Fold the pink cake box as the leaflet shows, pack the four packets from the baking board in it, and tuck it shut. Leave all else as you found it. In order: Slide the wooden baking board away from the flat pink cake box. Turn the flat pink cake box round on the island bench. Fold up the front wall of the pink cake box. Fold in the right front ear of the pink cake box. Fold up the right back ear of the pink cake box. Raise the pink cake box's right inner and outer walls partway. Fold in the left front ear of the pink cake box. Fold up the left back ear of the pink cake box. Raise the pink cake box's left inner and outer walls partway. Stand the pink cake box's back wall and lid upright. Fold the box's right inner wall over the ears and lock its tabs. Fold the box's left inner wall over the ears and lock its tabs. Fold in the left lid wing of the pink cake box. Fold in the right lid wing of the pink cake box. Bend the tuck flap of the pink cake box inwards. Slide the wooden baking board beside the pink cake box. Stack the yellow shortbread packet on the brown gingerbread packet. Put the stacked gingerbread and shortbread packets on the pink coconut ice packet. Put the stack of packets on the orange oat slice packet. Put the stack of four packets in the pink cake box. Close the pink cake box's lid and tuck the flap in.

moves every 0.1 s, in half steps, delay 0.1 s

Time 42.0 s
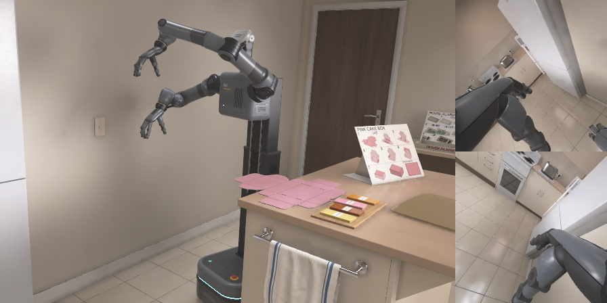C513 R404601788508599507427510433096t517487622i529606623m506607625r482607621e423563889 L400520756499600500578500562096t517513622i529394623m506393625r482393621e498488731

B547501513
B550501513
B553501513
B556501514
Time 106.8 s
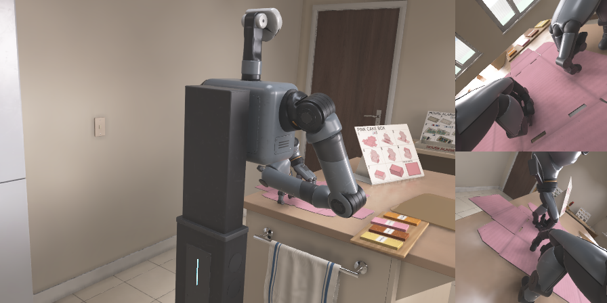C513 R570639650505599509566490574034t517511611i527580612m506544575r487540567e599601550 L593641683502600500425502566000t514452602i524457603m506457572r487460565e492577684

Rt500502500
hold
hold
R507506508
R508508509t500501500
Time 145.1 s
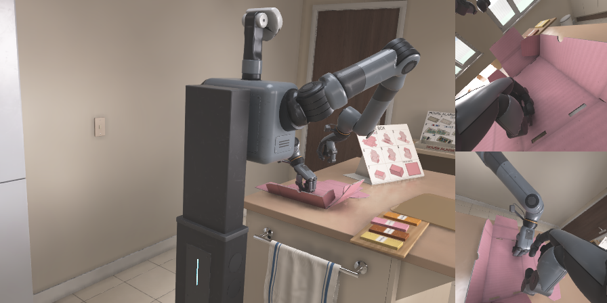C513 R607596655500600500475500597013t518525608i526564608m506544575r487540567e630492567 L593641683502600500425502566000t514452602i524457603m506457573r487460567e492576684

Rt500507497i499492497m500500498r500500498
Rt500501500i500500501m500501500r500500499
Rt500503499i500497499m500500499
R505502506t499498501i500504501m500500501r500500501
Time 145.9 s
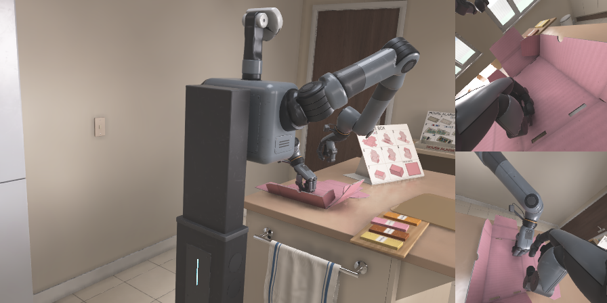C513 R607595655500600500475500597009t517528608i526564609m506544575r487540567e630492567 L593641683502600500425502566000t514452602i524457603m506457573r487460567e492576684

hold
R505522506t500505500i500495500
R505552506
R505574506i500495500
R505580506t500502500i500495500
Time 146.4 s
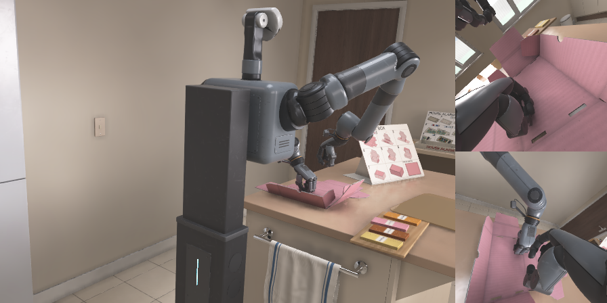C513 R607605655500600499475500597002t517533608i525559609m506544575r487540567e633498570 L593641683502600500425502566000t514452602i524457603m506457573r487460567e492576684

R505578506i500495500
R504576505t500502500i500495500
R504574505t500503500i500495500
R504570505t500504500i500495500
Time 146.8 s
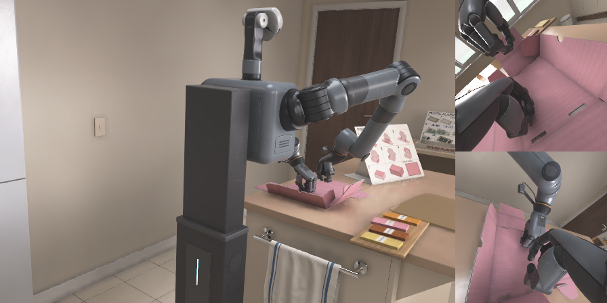C513 R608621656500600499475501597000t517535608i524553609m506544575r487540567e637512574 L593641683502600500425502566000t514452602i524457603m506457573r487460567e492576684

R503566503t500504500
R504560505t500504500
R504556505t500505499
R504552505t500502498i500498498
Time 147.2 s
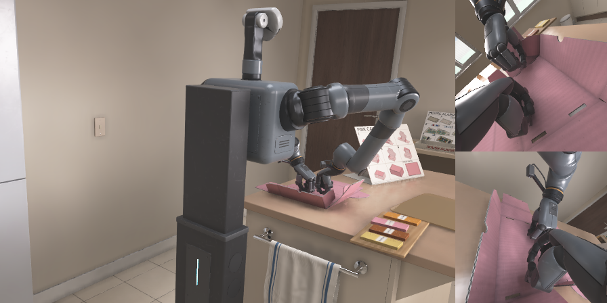C513 R608634656500600499475501597000t517539608i524551610m506544575r487540567e639524575 L593641683502600500425502566000t514452602i524457603m506457573r487460567e492576684

R504538505t501504498i500496497m500500497r500500497
R504518505t501501499i500497498
Rm500500497r500500497
Rm500500497r500500497
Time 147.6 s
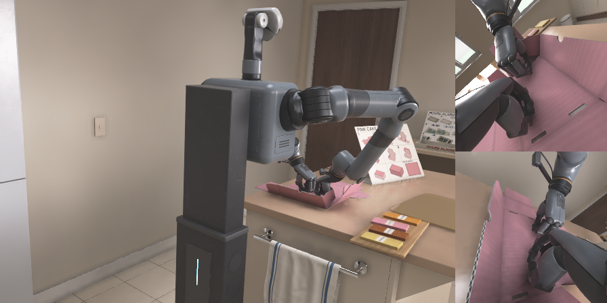C513 R608638656500600500475500597000t517539607i524550609m506544572r487540564e639529575 L593641683502600500425502566000t514452602i524457603m506457573r487460567e492576684

Rt500502499m500500497
Rr500501498
hold
R504504502
hold
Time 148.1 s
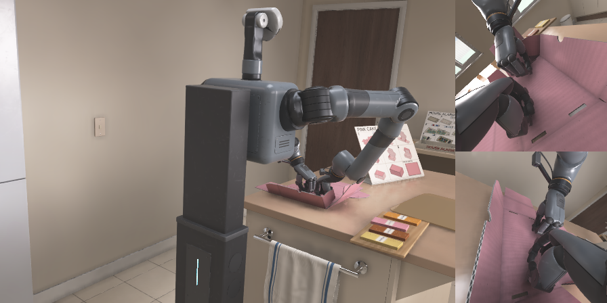C513 R608638655500600500475500597000t517539607i524550609m506544569r487541561e639529575 L593641683502600500425502566000t514452602i524457603m506457573r487460567e492576684

hold
hold
R504508505
R504512505
R502516506
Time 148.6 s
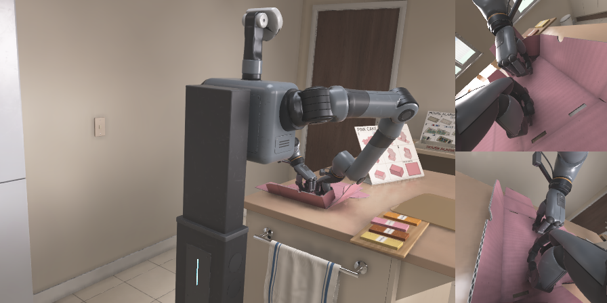C513 R608639655500600499475501597000t517539607i524550609m506544569r487541561e639529575 L593641683502600500425502566000t514452602i524457603m506457573r487460567e492576684

R502516506
R504516505i500499499
R505522503t502510495i499491494
R505526503t504518491i499485489m500500499r500500499
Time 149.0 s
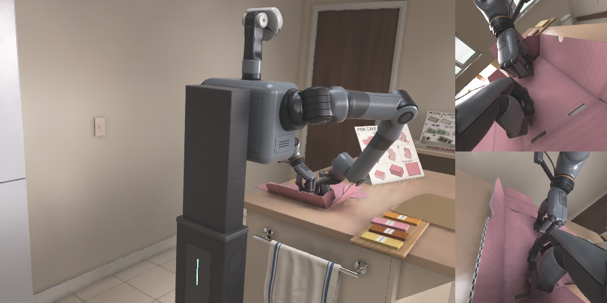C513 R607640656500600500475500597000t517539606i524549607m506544569r487541561e639531575 L593641683502600500425502566000t514452602i524457603m506457573r487460567e492576684

R507530502t505521488i499482486m500500497r500501498
R506532500r500500497
R507534499t505520489m500500497r500501497 L494542502
Rm500500498
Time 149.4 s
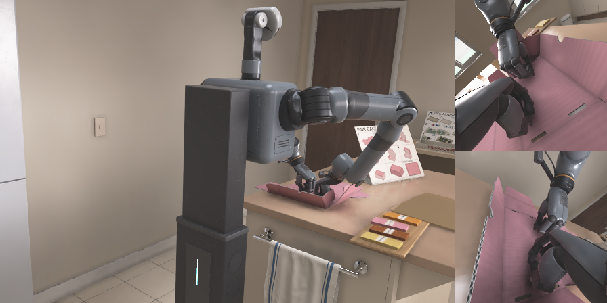C513 R607641656500600501475499597000t515541604i524547606m506544566r487542559e639532575 L593641683502600500425502566000t514452602i524457603m506457573r487460567e492576683

R507536499t506519490i499484488m500501498
Rm500501498r500500499
hold
Rt506509497i499491495
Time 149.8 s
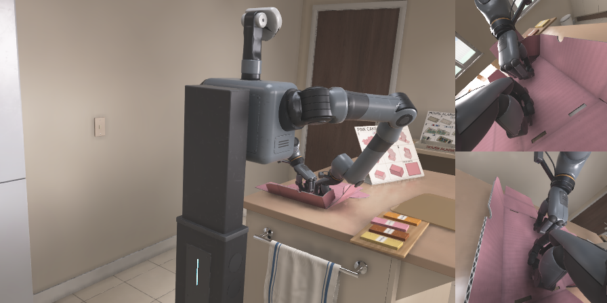C513 R607641657500600501475499597000t514548602i524543603m506545564r486542557e639533575 L593641683502600500425502566000t514452602i524457603m506457573r487460567e492576683

R511532488t504494505i501506505m500499503r500499502 L493542501
Rm500499506r500499505
Rm500499507r500499506 L503498503500500503500t502508506i501490506
R509536492t506507498i500493497m500500504r500499503 L497486500t501517507i502480507
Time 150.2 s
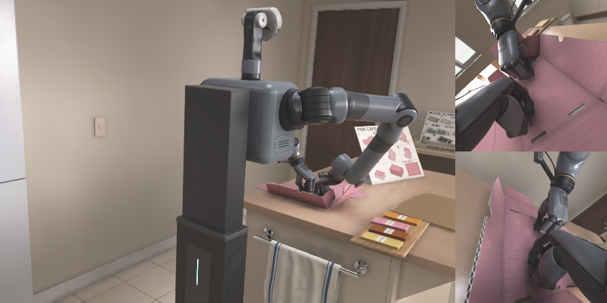C513 R607641657500600501475499597000t514547602i524545604m506544568r487541560e639533575 L593640683502600500425501566000t514452603i524456604m506457573r487460567e492576683

R509538492t506510496i499490495m500500499r500500499 L496468501500496500500t499527504i502471504
Rt506508498i500493497 L490446498497494500500t500530503i503471502
R509536489t504495505i500505505 L485432495496490498500t503519501
Rt504493506i501507506m500500502r500500502 L479432491496484498500t504510500
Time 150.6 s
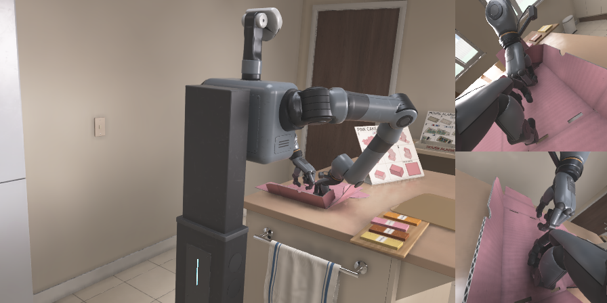C513 R607641657499600501475498597000t514548602i524544604m506544568r487541560e639534574 L590629682502600499422503562025t514482608i527424609m506456575r487460567e485573686

Rm500500504r500499504 L472440490494480500500
Rt504497504i500502503m500500504 L461448486493476498500t501501499
Rt505501502i500499501m500500501r500500501 L454458484493472498500
Rm500500499 L450472482492470499500
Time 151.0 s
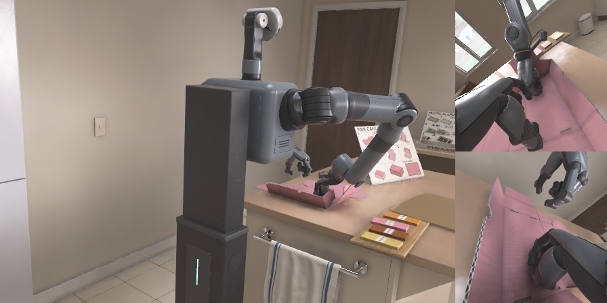C513 R607641657499600501475499597000t514547602i524544604m506544572r487540564e639533575 L581616678505600496412507547029t517485608i527422609m506456575r487460567e470570686

Rt504500503i500501502r500501499 L450482482490470498500
Rt504499503r500500499 L450490482490472498500
L449498484492472499500
Rt505500502i500500501 L447504482492470499500
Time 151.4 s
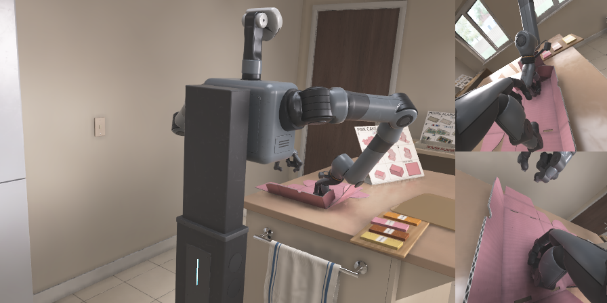C513 R607641657499600501475499597000t514547602i524544604m506544570r487541563e639533574 L570612674508599491405511528029t517485608i527422609m506456575r487460567e457568683

Rm500500499 L446510481493470498500
Rt505501502i500499501r500500499 L445518482493470498500
Rt505502501i500498500 L445526482492472499500
Ri500498501 L447532482492472499500
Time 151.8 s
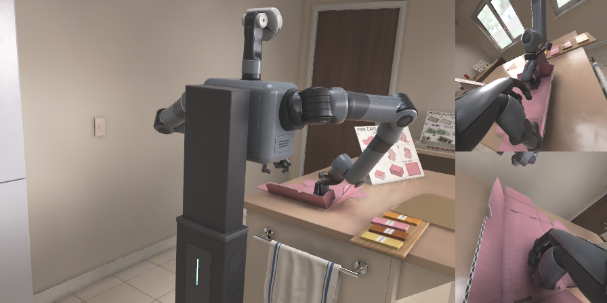C513 R607641657499600501475499597000t514547602i524544604m506544570r487541562e639533574 L555615668513598488401513503029t517485608i527422609m506456575r487460567e437565671

Rt505501502i500499501 L463528487494478500500
L483516496
Rt504499503i500501502
L508504506
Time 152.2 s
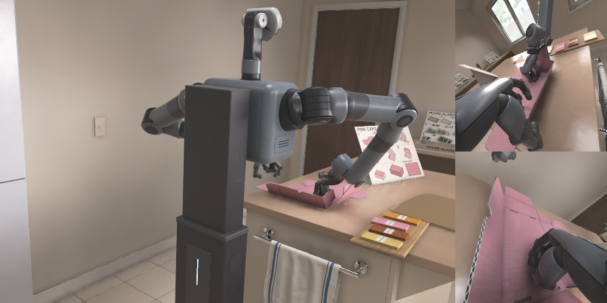C513 R607641657500600501475499597000t514547602i524544604m506544570r487541562e639533574 L549618666515598487401514493029t517485608i527422609m506456575r487460567e430564664

hold
Rt505500502i500500501 L511516509
L516540518
Rt505501502i500499501 L521554524
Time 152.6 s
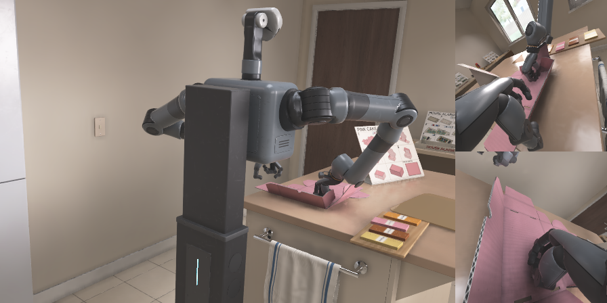C513 R607641657500600501475499597000t514547602i524544604m506544570r487541562e639533574 L550621667515598487401514493029t517485608i527422609m506456575r487460567e431565664

Rt505502502i500498501 L525556526499502498500
L529550525499506498500
Rt504500503i500500502 L535542525500508497500
Rt504497504i500503503 L538532525500514497500
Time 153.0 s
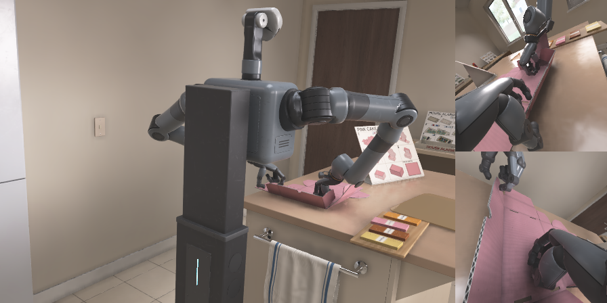C513 R607641657500600501475499597000t514547602i524544604m506544570r487541562e639533574 L556633672516598486401515497029t517485608i527422609m506456575r487460567e439572667

Rm500500501r500500501 L541522526500520497500
R509538492t504498503i500502502 L537508524500526497500
Rt505500502i500500501 L524498516500532500500
Rt505503501i500498500 L518492511498536501500
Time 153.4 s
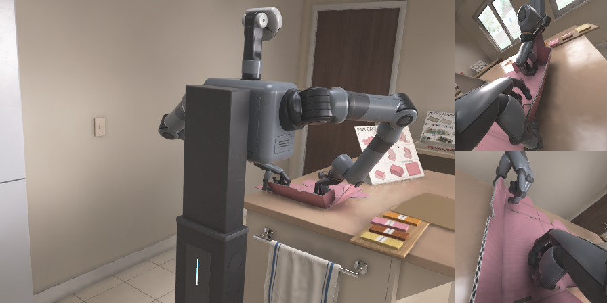C513 R607641657500600501475499597000t514547602i524544604m506544570r487541562e639533575 L562635676515598484402517513029t517485608i527422609m506456575r487460567e446571674

Ri500497500m500500499r500500499 L516490510497538500500
L518490508499538498500
Rt505502502i500499501 L521488509497536497500
Rt504499503i500501502 L526486509495536497500
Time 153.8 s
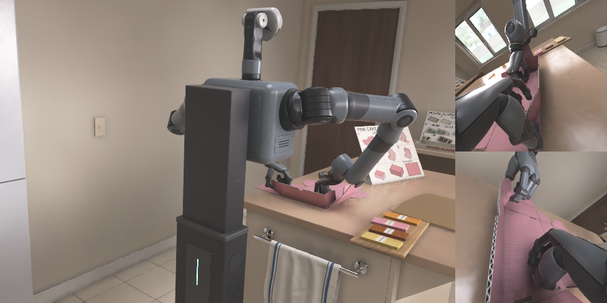C513 R607641657499600501475499597000t514547602i524544604m506544569r487541562e639533574 L565632677511597480411519542029t517485608i527422609m506456575r487460567e456568682

L533482508495534494500
Rt504500503 L542482503492524491500
Rt505501502i500500501 L548482498490512488500
L549484489488502486500
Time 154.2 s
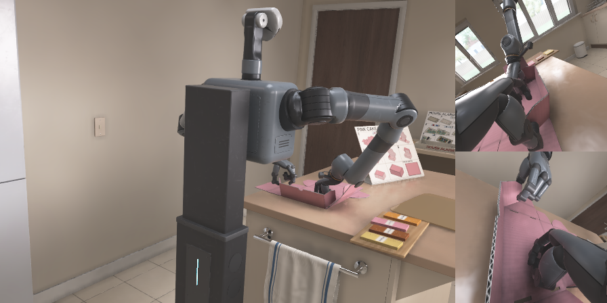C513 R607641657499600501475499597000t514547602i524544604m506544569r487541562e639533574 L571628676513596473421526556029t517485608i527422609m506456575r487460567e463570684

Ri500499501 L547490481487490485500
L542498472488482486500
L537504463491480487500
L527512461492480488500
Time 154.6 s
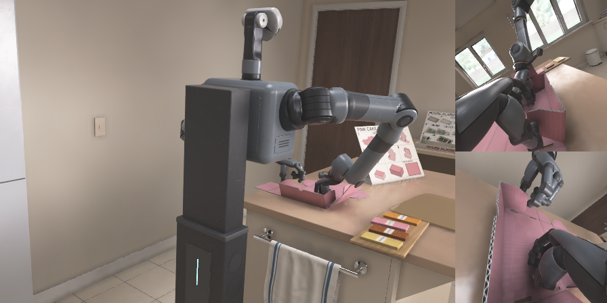C513 R607641657499600501475499597000t514547602i524544604m506544569r487541562e639533574 L581625669527590467420540545029t517485608i527422609m506456575r487460567e466576681

Ri500500501 L515516463493482492500
L508518467495486494500t501500500
L502520472497490497500
Rt505502502i500498501 L502510493500498500500t501501500
